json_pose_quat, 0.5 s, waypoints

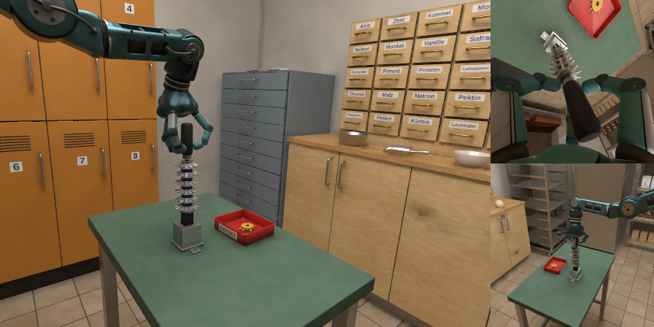R 639 13 246, 8 -29 -95, 25 -92 30, 35, tips 0 -28 135, 21 12 134, -21 12 135. Base. Camera 325 -635 391, 59 78 -23, 80 -60 4
{"arm": {"position": [0.639, 0.013, 0.246], "rotation": [0.151, 0.980, 0.131, 0.022], "gripper": 0.035, "thumb": [0.000, -0.028, 0.135], "index": [0.021, 0.012, 0.134], "middle": [-0.021, 0.012, 0.135]}, "base": [0.000, 0.000, 0.000]}

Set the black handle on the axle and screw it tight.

{"arm": {"position": [0.643, 0.017, 0.245], "rotation": [0.116, 0.763, 0.629, 0.094], "gripper": 0.037, "thumb": [0.000, -0.028, 0.136], "index": [0.024, 0.014, 0.136], "middle": [-0.022, 0.013, 0.136]}}
